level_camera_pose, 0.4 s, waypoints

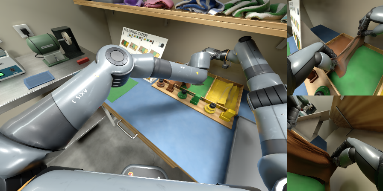R 394 351 643, -30 83 47, -60 -55 58, 0, tips 13 44 122, 24 52 125, 6 56 125, -13 48 121. L 289 384 502, 44 89 14, 45 -9 -89, 0, tips 16 -51 119, 25 -61 126, 6 -63 122, -13 -57 121. Base. Head 5 49. Camera 1299, 0 75 66, 100 0 0
R598588411470583547440445558000t500500500i500500500m500500500r500500500 L572596375544589514545491411000t500500500i500500500m500500500r500500500 B500500500 E500500

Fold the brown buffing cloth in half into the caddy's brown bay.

R590590417471583547440445558000t508532482i498475488m500489494r500501500 L566598381539591514548494412000t506477486i498527488m500505498
